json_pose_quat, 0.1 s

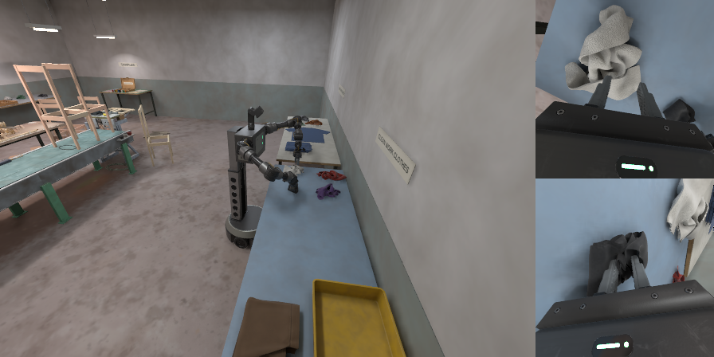R 501 -80 36, -11 70 -71, -11 70 71, 24. L 466 233 141, 1 0 -100, 60 -80 1, 46. Base. Camera 811 -1887 1180, -26 82 -50, 95 31 2
{"right": {"position": [0.501, -0.080, 0.036], "rotation": [0.028, 0.072, -0.921, -0.382], "gripper": 0.024}, "left": {"position": [0.466, 0.233, 0.141], "rotation": [0.003, 0.949, 0.316, 0.005], "gripper": 0.046}, "base": [0.000, 0.000, 0.000]}

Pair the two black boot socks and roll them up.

{"right": {"position": [0.502, -0.087, 0.035], "rotation": [0.028, 0.072, -0.921, -0.381]}, "left": {"position": [0.466, 0.234, 0.140]}}
